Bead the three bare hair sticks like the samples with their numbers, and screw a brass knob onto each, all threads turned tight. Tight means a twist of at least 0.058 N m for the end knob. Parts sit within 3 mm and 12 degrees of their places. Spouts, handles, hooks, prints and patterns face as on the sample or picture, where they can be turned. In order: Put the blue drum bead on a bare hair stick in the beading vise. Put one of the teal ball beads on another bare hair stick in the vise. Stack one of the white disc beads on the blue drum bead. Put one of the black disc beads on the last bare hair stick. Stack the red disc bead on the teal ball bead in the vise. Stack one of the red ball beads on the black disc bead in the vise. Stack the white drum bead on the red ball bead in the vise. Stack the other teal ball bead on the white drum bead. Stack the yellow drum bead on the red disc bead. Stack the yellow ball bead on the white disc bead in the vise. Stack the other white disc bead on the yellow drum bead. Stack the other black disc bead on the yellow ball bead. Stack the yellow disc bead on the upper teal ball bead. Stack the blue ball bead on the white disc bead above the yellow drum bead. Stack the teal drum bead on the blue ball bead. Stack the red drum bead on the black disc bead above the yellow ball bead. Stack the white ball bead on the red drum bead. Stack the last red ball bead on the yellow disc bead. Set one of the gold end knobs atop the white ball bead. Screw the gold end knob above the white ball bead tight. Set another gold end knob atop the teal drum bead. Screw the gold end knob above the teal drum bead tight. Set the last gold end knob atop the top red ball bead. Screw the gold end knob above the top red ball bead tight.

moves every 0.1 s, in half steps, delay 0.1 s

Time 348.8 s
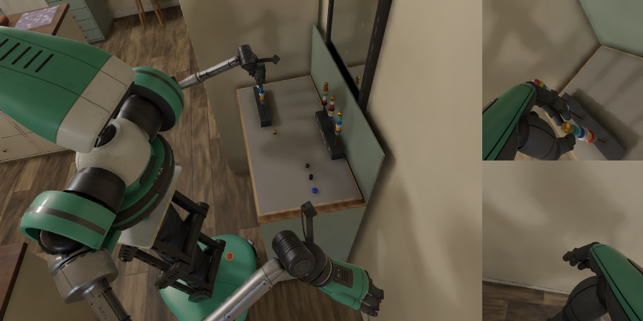C552 R531676299500600500597500476096t515488623i521606624m504606625r487607622l472604602e435654265 L492706516500600500480500402019t515470624i524437625m507436625r490460566l479461560e405680487

L500500500500502500500m500505500
L500500500500504500500t499497501i500503501m500501500
L501500498500512500500t499497500i500504500
L501500498500546500500t500501500i500505500
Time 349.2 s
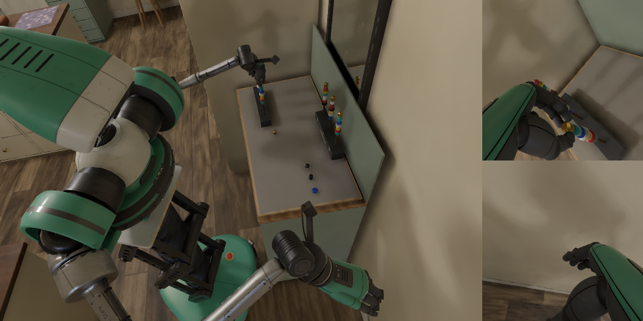C552 R531676299500600500597500476096t515488623i521606624m504606625r487607622l472604602e435654265 L492706516499600500479500402013t515467624i524439625m507440626r490460566l479461560e405680486

L498502499499586502500t500497499i500502499m500502499e438492488
L497500500500604500500t501492498i499503499m499506498r500500499l500500499
L497500500500608500500t501486496i498505498m499508497r500500497l501500497
L497500500498608499500t501486496i498507498
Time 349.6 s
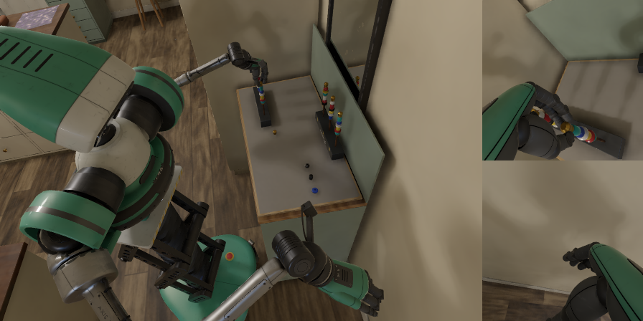C552 R531676299500600500597500476096t515488623i521606624m504606625r487607622l472604602e435654265 L492706516498600500433499426011t515465624i524441625m506439625r490460566l479461559e395679485

L499500502498608499500i499508497r500500497l501499497
L499500502500610497500m500508497r500500497l501500497
L499500502500610497500
L500500503498608499500i498506498r500500497l500500498
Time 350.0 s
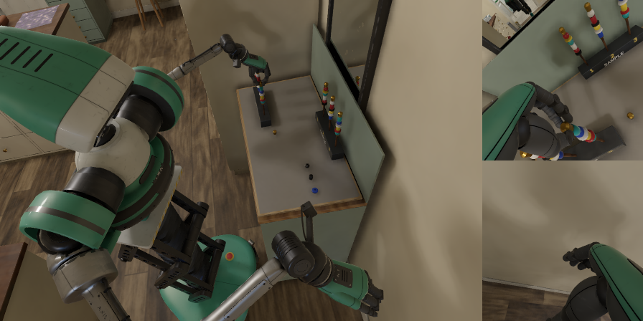C552 R531676299500600500597500476096t515488623i521606624m504606625r487607622l472604602e435654265 L492706516498600500400498496008t515464624i524442625m506440625r490460562l479461556e393674487

L502500501500608500500
L502500501500610500500t500487495m500507497r500499497l500499498
L502500501500610500500
L503500500500608500500
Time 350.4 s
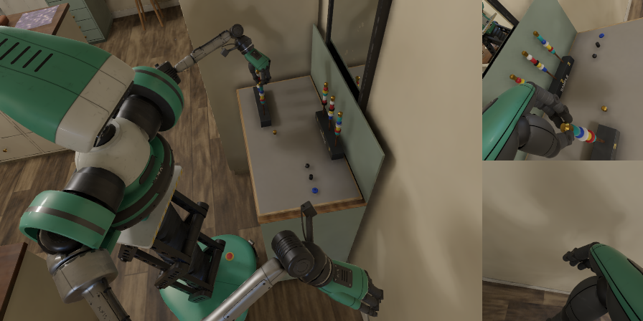C552 R531676299500600500597500476096t515488623i521606624m504606625r487607622l472604602e435654265 L492706517499600500428499569009t515464624i523441625m506440625r490460559l479460553e407668494

L503500500500608500500i499506498r499499498l500499499e595432520
L501500498500610500500
L501498498500602500500
L503498500500564500500r500499499l500499499
